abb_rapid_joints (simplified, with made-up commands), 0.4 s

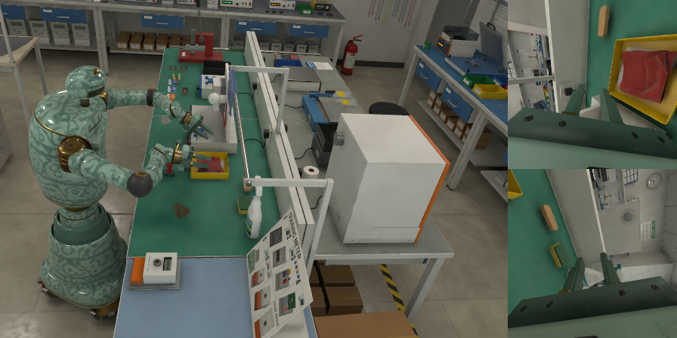R joints 102 37 -101 121 36 -100 40, 618 -127 1021, 98 0 -22, 22 -2 98, 30. L joints 84 40 -69 114 60 -93 -5, 633 147 996, 81 -8 -58, -56 17 -81, 31. Torso joints 246. Base. Camera 536 -1665 2107, 15 80 -58, 99 -12 9
T_ROB_R: MoveAbsJ [101.6,37.0,-101.0,121.4,36.2,-100.0,40.1], v10, fine, tool0;
T_ROB_R: g_MoveTo 30.1;
T_ROB_L: MoveAbsJ [83.7,39.6,-69.1,113.7,59.6,-93.4,-4.7], v10, fine, tool0;
T_ROB_L: g_MoveTo 30.8;
Set_torso [245.6];
Set_base [0.0,0.0,0.0];

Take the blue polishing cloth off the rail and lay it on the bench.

T_ROB_R: MoveAbsJ [100.1,32.7,-100.9,117.7,29.1,-102.8,42.3], v80, fine, tool0;
T_ROB_L: MoveAbsJ [80.1,38.4,-68.7,116.6,43.8,-96.2,9.2], v60, fine, tool0;
Set_base [0.0,0.1,0.0];
